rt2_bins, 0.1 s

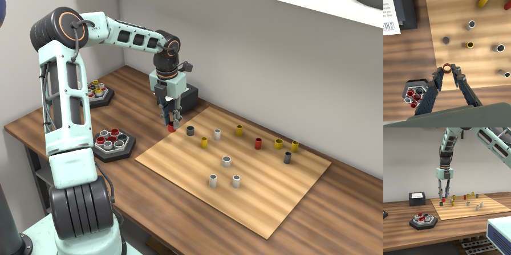R 535 230 114, 9 2 -100, 15 -99 0, 26. Base. Camera -261 -518 907, 61 51 -60, 65 -76 1

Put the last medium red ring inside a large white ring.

0 113 140 128 128 127 123 215 128 128 128
